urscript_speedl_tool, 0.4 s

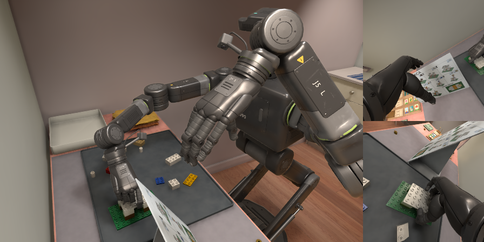R -139 604 558, 6 100 3, 51 0 -86, 36, tips 16 12 110, 16 82 110, 7 45 63, -10 43 56, -22 42 51. L 63 259 382, 0 100 0, 84 0 54, 96, tips 15 12 123, 21 -106 124, 4 -106 125, -13 -107 122, -28 -104 102. Base. Camera 656, 1 48 88, 100 -2 0

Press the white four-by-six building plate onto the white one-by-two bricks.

speedl(in_tool([0.000, 0.001, -0.039, 0.00, 0.00, 0.00]), a=5) # right
rq_move(153) # right
set_thumb([-0.004, -0.052, 0.014]) # right
set_index([-0.005, 0.050, 0.019]) # right
set_middle([0.000, 0.000, 0.000]) # right
set_ring([0.000, 0.000, 0.000]) # right
set_little([0.000, 0.000, 0.000]) # right
speedl(in_tool([-0.001, -0.005, 0.003, 0.00, 0.00, 0.00]), a=5) # left
rq_move(0) # left
set_thumb([0.000, 0.000, 0.000]) # left
set_index([0.000, 0.000, 0.000]) # left
set_middle([0.000, 0.000, 0.000]) # left
set_ring([0.000, 0.000, 0.000]) # left
set_little([0.000, 0.000, 0.000]) # left
set_base([0.000, 0.000, 0.000])
